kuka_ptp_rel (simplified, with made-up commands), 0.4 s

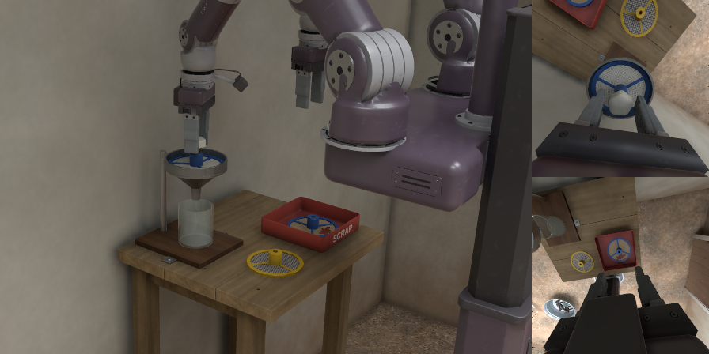R joints 8 12 37 99 0 32 -8, 410 -237 305, 1 0 -100, 0 -100 0, 52. L joints -21 48 22 65 -1 44 42, 529 14 242, 1 1 -100, -36 93 0, 52. Torso joints 841. Base. Camera -432 1190 746, 52 -78 -36, -82 -57 4

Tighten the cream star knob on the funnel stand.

L: PTP_REL {A1 -0.03, A2 0.28, A3 -0.20, A4 -0.24, A5 -0.08, A6 0.52, A7 -0.39}
